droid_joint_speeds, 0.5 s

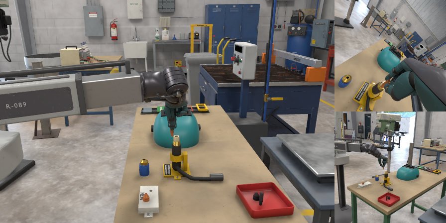R joints -27 93 132 43 -79 -78, 565 409 196, 2 14 -99, -18 97 13, 2, tips 16 40 121, 23 61 123, 7 52 122, -8 29 67, -17 31 60. Torso joints 699. Camera 731 -547 553, -18 94 -30, 98 19 -1

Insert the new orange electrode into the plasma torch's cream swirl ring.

[-0.06, -0.01, 0.037, -0.01, 0.05, 0.04, 0.99, -0.001, -0.005, 0.003, 0.000, 0.000, 0.000, 0.000, 0.002, 0.002, 0.000, -0.001, 0.002, 0.000, 0.000, 0.003, 0.000]
